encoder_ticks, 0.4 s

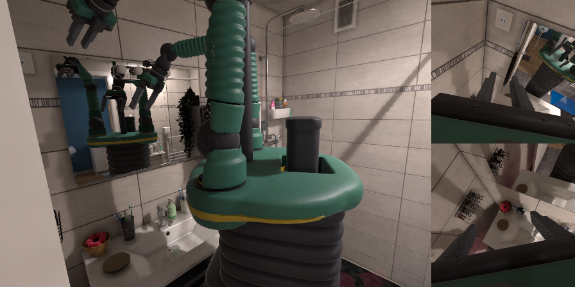R joints -9 -6 6 103 1 49 6, 506 -73 715, 55 15 -82, 17 -98 -7, 110. L joints -7 -13 -3 87 8 44 -9, 539 145 925, 87 -16 -47, -18 -98 1, 30. Torso joints 992. Base. Camera -92 640 694, 33 -93 -18, -94 -33 -5
1942,1976,2113,3216,2057,2603,2122,110,1967,1896,2010,3040,2135,2552,1948,30,992,0,0,2048

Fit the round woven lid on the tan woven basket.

1911,2043,2142,3335,2054,2431,2080,110,1967,1896,2010,3040,2135,2552,1948,30,992,0,0,2048
